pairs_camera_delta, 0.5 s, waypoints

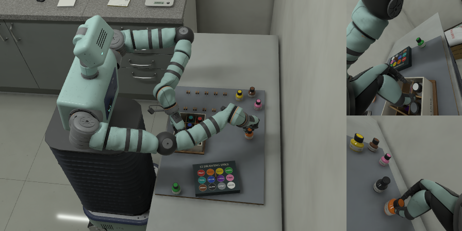R 333 62 1714, 9 61 78, 93 -34 16, 9, tips 12 23 104, 13 53 106, 5 37 56. L 27 83 1706, 10 62 78, -59 -60 55, 20, tips 13 -17 104, 12 -62 105, 6 -38 53. Base. Camera 1482, -9 -62 -78

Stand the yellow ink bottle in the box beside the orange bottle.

R: position x=-38 y=-37 z=-37 rotation rx=-0.8 ry=-4.8 rz=-6.2 grip=-9 thumb thumb_x=+2 thumb_y=+20 thumb_z=-7 index index_x=+3 index_y=-19 index_z=-7 middle middle_x=+0 middle_y=+1 middle_z=-2 | L: position x=+77 y=-69 z=+26 rotation rx=+0.0 ry=-0.1 rz=+0.0 grip=-4 thumb thumb_x=-1 thumb_y=-2 thumb_z=+0 index index_x=+0 index_y=+2 index_z=+0 middle middle_x=+0 middle_y=+1 middle_z=+7 | base forward=+0 left=+0 turn_left=+0.0
